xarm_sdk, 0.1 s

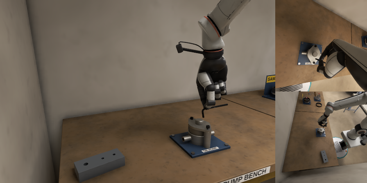R 506 -190 148, -40 18 -90, 70 -57 -43, 0, tips 24 55 154, 26 75 156, 9 64 89, -14 61 79, -31 59 72. Base. Camera 55 340 399, 85 -45 -26, -47 -88 -3
arm.set_servo_cartesian([505.9, -190.1, 147.5, -154.4, 5.7, 53.9])
arm.set_gripper_position(0)
arm.move_thumb(24.3, 55.2, 153.6)
arm.move_index(26.4, 75.4, 156.5)
arm.move_middle(8.9, 64.2, 88.7)
arm.move_ring(-14.2, 60.8, 79.4)
arm.move_little(-31.0, 58.9, 72.2)
base.move(0.0, 0.0, 0.0)

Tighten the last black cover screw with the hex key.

arm.set_servo_cartesian([502.6, -189.1, 146.9, -154.2, 6.5, 52.4])
arm.set_gripper_position(1)
arm.move_thumb(24.7, 60.5, 151.4)
arm.move_index(27.5, 69.4, 153.1)
arm.move_middle(8.9, 64.3, 88.6)
arm.move_ring(-14.4, 61.3, 79.1)
arm.move_little(-30.4, 58.9, 72.3)
base.move(0.0, 0.1, 0.0)
